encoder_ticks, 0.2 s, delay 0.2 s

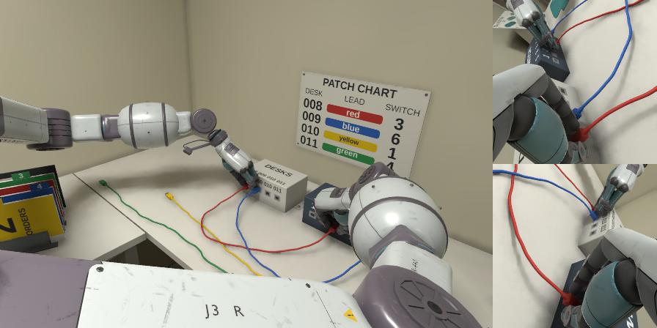R joints 84 19 -80 64 104 -48 -84, 834 88 57, 37 17 -91, -28 96 6, 8, tips 22 37 153, 24 78 155, 9 55 84. L joints 48 59 -36 89 90 -50 -73, 740 410 58, 41 8 -91, -29 95 -5, 8, tips 22 -38 153, 23 -78 154, 9 -55 84. Torso joints 529. Base. Camera 246 -437 611, 45 78 -44, 87 -50 1
3001,2268,1134,2782,3236,1499,1090,8,22,37,153,24,78,155,9,55,84,2591,2716,1635,3062,3075,1474,1217,8,22,-38,153,23,-78,154,9,-55,84,529,0,0,2048

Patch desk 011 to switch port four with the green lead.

3011,2291,1126,2832,3215,1511,1145,8,22,38,153,24,78,155,8,55,91,2578,2750,1639,3105,3068,1488,1266,8,22,-38,153,23,-77,154,9,-55,90,530,0,0,2048
